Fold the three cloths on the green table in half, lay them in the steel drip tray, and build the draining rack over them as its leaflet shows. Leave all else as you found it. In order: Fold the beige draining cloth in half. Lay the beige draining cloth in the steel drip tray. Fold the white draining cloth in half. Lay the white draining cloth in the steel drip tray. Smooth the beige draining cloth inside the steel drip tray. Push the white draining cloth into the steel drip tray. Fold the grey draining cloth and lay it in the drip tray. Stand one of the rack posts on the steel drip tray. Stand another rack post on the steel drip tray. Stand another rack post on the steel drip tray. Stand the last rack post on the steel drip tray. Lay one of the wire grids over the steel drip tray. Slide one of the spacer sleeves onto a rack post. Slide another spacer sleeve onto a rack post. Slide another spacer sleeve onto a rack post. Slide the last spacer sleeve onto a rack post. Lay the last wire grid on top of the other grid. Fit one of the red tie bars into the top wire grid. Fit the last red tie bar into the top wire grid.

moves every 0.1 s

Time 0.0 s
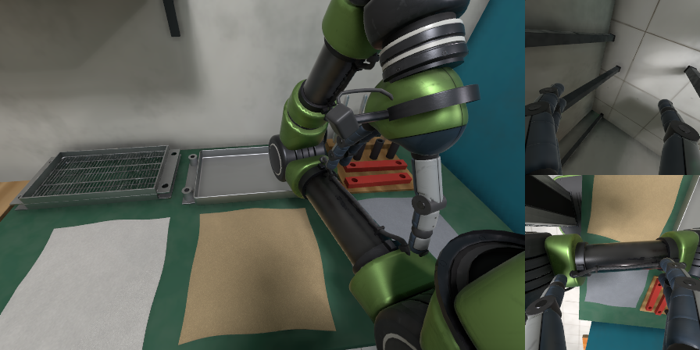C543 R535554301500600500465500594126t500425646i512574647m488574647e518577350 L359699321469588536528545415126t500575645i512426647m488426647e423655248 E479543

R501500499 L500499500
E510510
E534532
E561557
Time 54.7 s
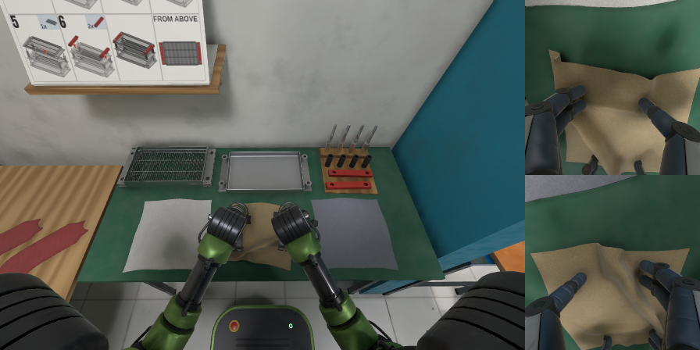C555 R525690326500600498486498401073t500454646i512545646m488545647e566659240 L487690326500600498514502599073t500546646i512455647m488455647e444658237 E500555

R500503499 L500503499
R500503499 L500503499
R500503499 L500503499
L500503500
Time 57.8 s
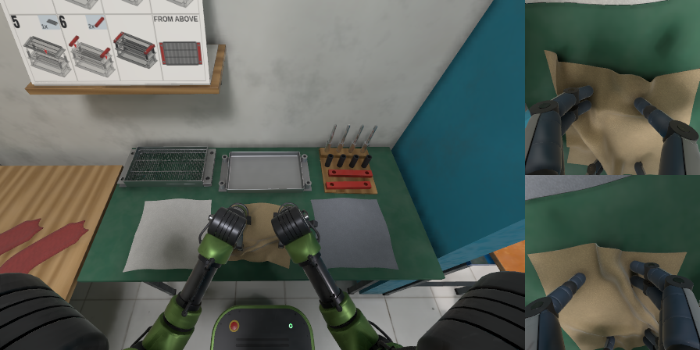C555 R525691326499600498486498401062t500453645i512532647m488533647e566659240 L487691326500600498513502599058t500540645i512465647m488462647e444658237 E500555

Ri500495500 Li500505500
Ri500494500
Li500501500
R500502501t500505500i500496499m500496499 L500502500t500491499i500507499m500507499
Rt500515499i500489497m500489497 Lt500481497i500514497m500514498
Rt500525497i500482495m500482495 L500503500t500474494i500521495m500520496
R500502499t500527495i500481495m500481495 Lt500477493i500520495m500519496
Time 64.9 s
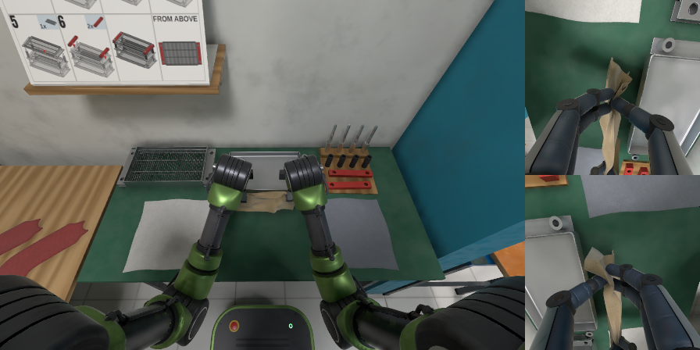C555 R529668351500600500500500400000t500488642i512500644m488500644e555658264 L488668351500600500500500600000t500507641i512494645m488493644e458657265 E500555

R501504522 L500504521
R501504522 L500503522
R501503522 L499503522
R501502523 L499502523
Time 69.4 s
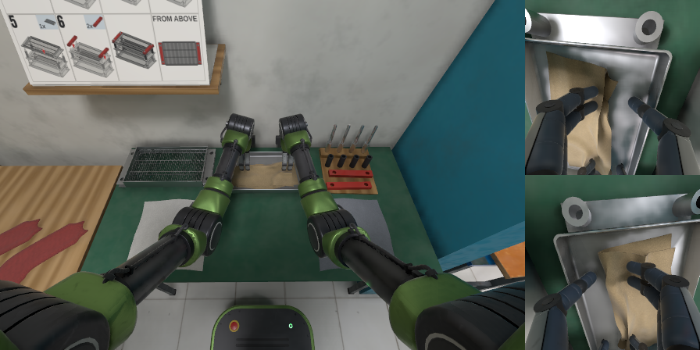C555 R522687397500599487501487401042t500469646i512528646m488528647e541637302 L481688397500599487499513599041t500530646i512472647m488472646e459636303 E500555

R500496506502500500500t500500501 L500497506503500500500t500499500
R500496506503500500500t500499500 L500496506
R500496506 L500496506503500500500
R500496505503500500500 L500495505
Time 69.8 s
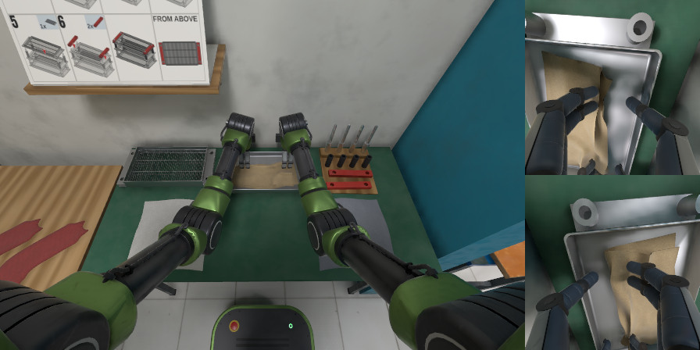C555 R522686399500599489501489401039t500472646i512528646m488528647e541636303 L481686399500599490499510599038t500527645i512472647m488472646e459635304 E500555

R500496503 L500495504502500500500t500502500
R500494502502500500500 L500494503502500500500t500503500
R500493502502500500500 L500492502502500500500
R500492502502500500500 L500492502502500500500t500504500
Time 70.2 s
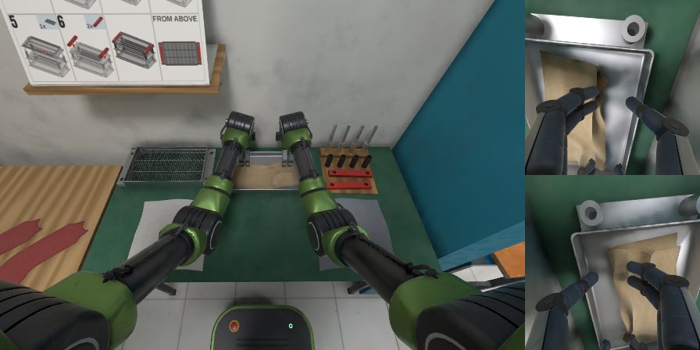C555 R522684400500600492500492400039t500471645i512528646m488528647e541637303 L481685400500600492499508600038t500528645i512472647m488472646e459635303 E500555

R500492501502500500500 L500492501502500500500
R500492501502500500500t500497500 L500492500502500500500t500503501
R500492500 L500491500502500500500t500503501
R500492500502500500500 L500492499t500501501
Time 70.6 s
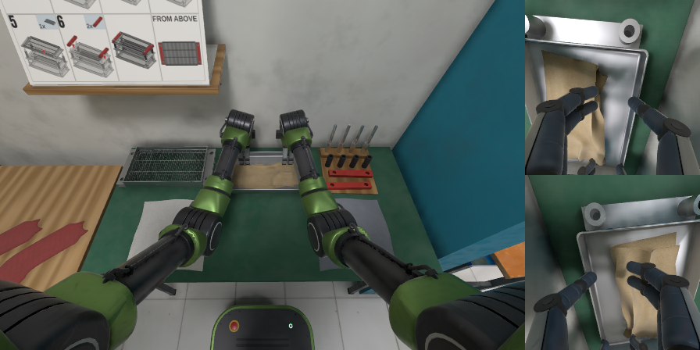C555 R522682401500600494500494400042t500469646i512528646m488528647e541637302 L481682400500600494499506600042t500531646i512472647m488472646e459636303 E500555

R500493499t500501500 L500494499t500499500
Rt500502500 Lt500498500
hold
Rt500502500
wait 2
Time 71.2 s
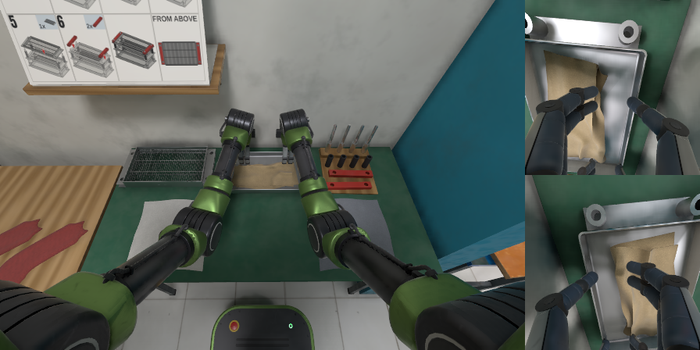C555 R522681401500600495500495400040t500471646i512528646m488528647e541637302 L481681400500600494499506600040t500529646i512472647m488472646e459636302 E500555

R499493492t500492500i500509500m500508500 L499493492501500500500t500508500i500492500m500492500
R499487484t500488500i500512500m500512500 L498487484t500511500i500488500m500488500
R499481475501500500500 L498480475502500500500
R499478469502500500500 L498476470502500500500
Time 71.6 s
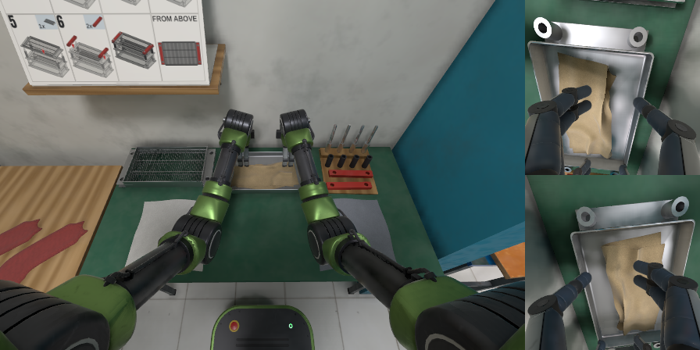C555 R522677395500600496500496400060t500461646i512538647m488538647e541640298 L480677395500600496499504600060t500539646i512462647m488462647e459639299 E500555

R499476464 L498476464502500500500
R498478460502500500500 L497478459502500500500
R498484455 L497484455
R498491451 L496491451
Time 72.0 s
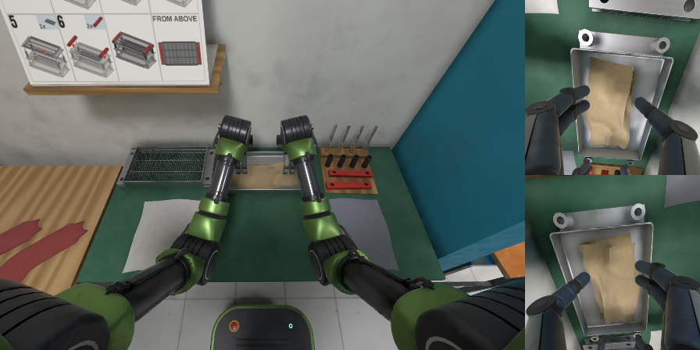C555 R521670382500600499501499400063t500459646i512539646m488540647e542646289 L480670382500600499499501600062t500540646i512460647m488460646e457645289 E500555

R498496448 L496496448500500500500
R499499446 L496499446
R499500444 L497500444
R499501443 L496501443
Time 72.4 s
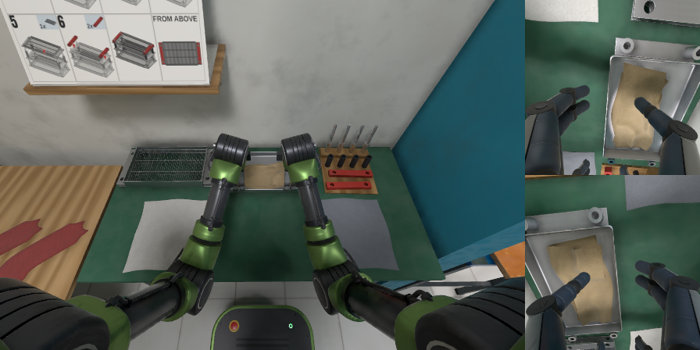C555 R521670364500600499500499400063t500459646i512539646m488540647e544652276 L478670364500600499499501600062t500540646i512460647m488460646e454652275 E500555

R498502443 L496502443
R498503443 L496503443
R499504445 L496504445
R499504448 L496504448
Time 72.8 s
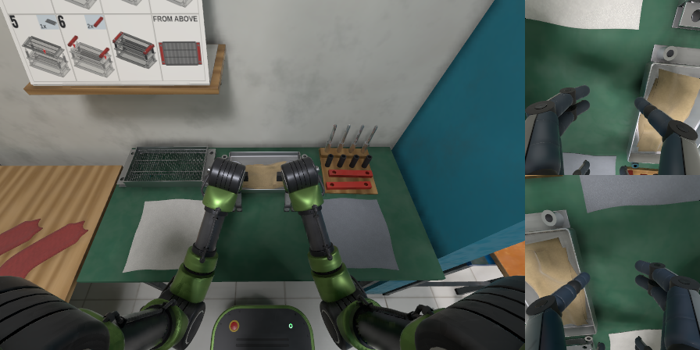C555 R527672351500600499500499400063t500459646i512539646m488540647e555658263 L484672351500600499500501600062t500540646i512460647m488460646e456658263 E500555

R500505452 L497505452
R499505456 L497505456
R499505461 L497505461
R500505468 L498505468
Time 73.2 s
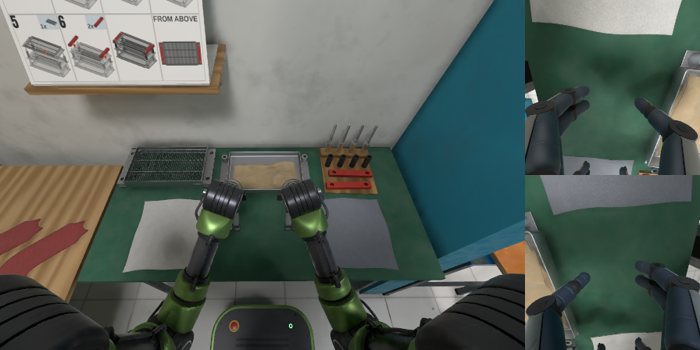C555 R527674334500600498500498400063t500459646i512539646m488540647e559659251 L483674334500600499500501600062t500540646i512460647m488460646e451659250 E500555

R500503479 L499503479
hold
hold
R500500499
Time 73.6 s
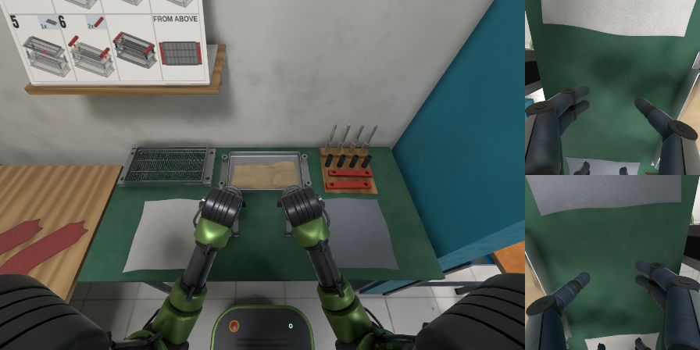C555 R527674331500600498500498400063t500459646i512539646m488540647e561659247 L483674331500600499500501600062t500540646i512460647m488460646e449659246 E500555

hold
hold
hold
hold
B500506500
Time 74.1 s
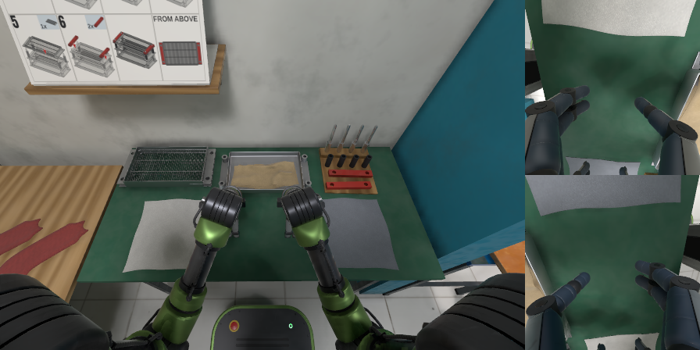C555 R527674331500600498500498400063t500459646i512539646m488540647e561659246 L483674331500600499500501600062t500540646i512460647m488460646e449659246 E500555

B500516500
B500528500
B500539501
B500549501
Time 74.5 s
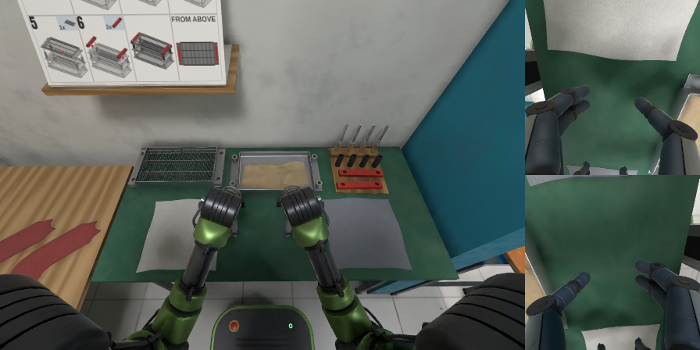C555 R520672326500600498500498400063t500459646i512539646m488540647e557656242 L476672326500600499499501600062t500540646i512460647m488460646e444656241 E500555

L497500499 B500556500
B500561500
B500564501
B500565501
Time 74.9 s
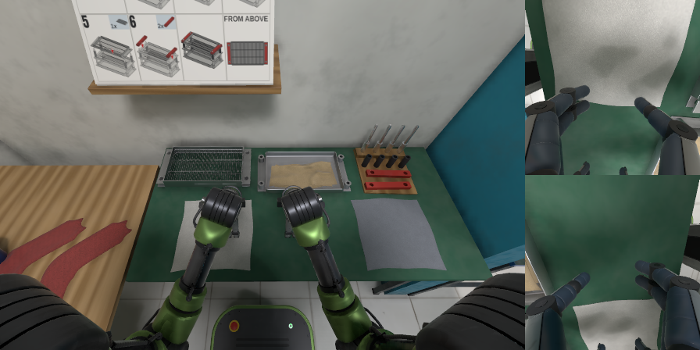C555 R515673326500600498501498400063t500459646i512539646m488540647e553658242 L470673325500600499499501600062t500540646i512460647m488460646e441658240 E500555

B500563501
B500560501
B500556501
B500549500
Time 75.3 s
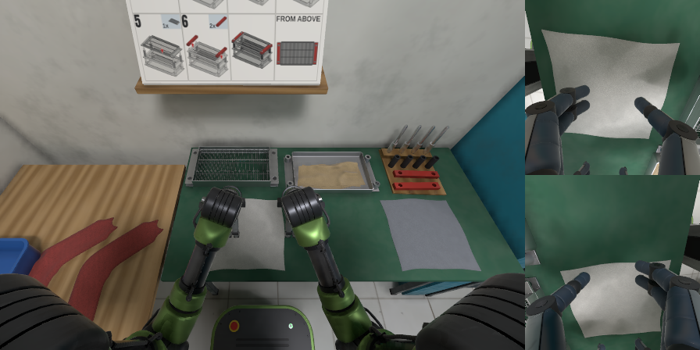C555 R524672326500600498500498400063t500459646i512539646m488540647e559657242 L480672326500600499500501600062t500540646i512460647m488460646e447657241 E500555

B500539500
B500529500
B500518500
hold
